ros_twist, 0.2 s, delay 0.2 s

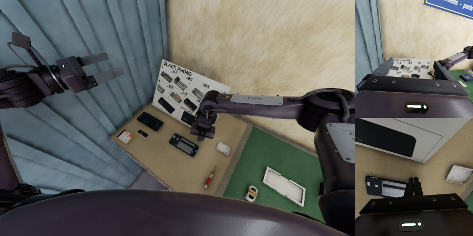R 447 -87 886, 0 -1 -100, -18 -98 1, 2. L 460 237 1303, 69 -72 -7, -71 -70 7, 110. Base. Head 5 54. Camera 128 8 1513, 58 5 -81, 9 -100 0

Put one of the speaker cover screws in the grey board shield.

right_twist: {linear: {x: 0.018, y: 0.154, z: -0.004}, angular: {x: -0.01, y: -0.03, z: 0.38}}
right_gripper: {position: 0.005}
left_twist: {linear: {x: 0.000, y: 0.000, z: 0.000}, angular: {x: 0.00, y: 0.00, z: 0.00}}
left_gripper: {position: 0.110}
cmd_vel: {linear: {x: 0.000, y: 0.000}, angular: {z: 0.00}}
head: {pan: 0.00, tilt: 0.00}
